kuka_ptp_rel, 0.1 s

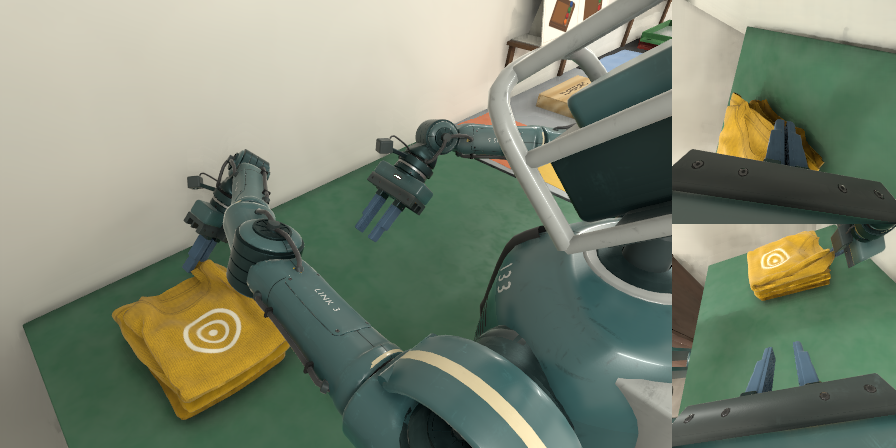R joints 77 49 -73 111 -71 57 -33, 435 -48 120, 3 75 -66, 100 -5 -1, 26. L joints 91 0 -111 32 70 -103 -141, 627 222 60, 0 70 -71, 17 -70 -69, 2. Torso joints 259. Base. Camera -24 410 638, 61 -50 -62, -65 -76 -1

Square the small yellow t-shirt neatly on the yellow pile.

R: PTP_REL {A1 0.55, A2 -1.68, A3 -1.00, A4 0.27, A5 -2.80, A6 -1.13, A7 3.82}
L: PTP_REL {A1 -0.10, A2 -0.03, A3 -0.03, A4 -0.25, A5 -0.07, A6 0.14, A7 -0.16}
L: GRIP(1.7)
